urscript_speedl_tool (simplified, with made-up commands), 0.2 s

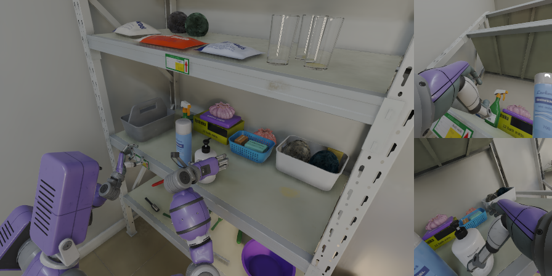R 17 548 742, -1 45 89, 98 -18 10, 96, tips 15 -24 116, 21 118 117, 4 117 118, -13 118 115. L -308 635 912, 79 -11 61, 47 73 -49, 28, tips 16 -17 114, 15 -77 116, 7 -44 74, -10 -40 65. Camera 1661, 1 51 86, 100 -3 0

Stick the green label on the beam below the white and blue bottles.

right: speedl(in_tool([0.003, -0.001, -0.147, 0.00, 0.00, 0.00]), a=5)
right: rq_move(0)
right: set_thumb([0.000, 0.000, 0.000])
right: set_index([0.000, 0.000, 0.000])
right: set_middle([0.000, 0.000, 0.000])
right: set_ring([0.000, 0.000, 0.000])
left: speedl(in_tool([-0.205, 0.083, -0.066, -0.02, -0.46, 1.40]), a=5)
left: rq_move(192)
left: set_thumb([0.001, 0.007, -0.030])
left: set_index([0.000, -0.008, -0.012])
left: set_middle([0.000, 0.000, 0.003])
left: set_ring([0.000, 0.000, 0.009])
